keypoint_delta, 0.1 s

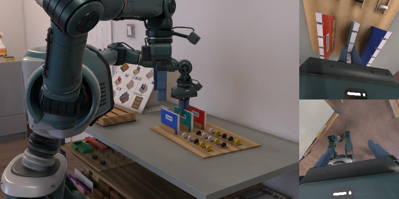R 25 207 966, 0 100 0, 6 0 -100, 110. L 151 465 1684, 0 100 1, -89 0 -47, 12. Base. Camera 546, 0 23 97, 100 0 0

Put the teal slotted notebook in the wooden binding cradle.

R500500500 L500483500510500505490500495 B500500500
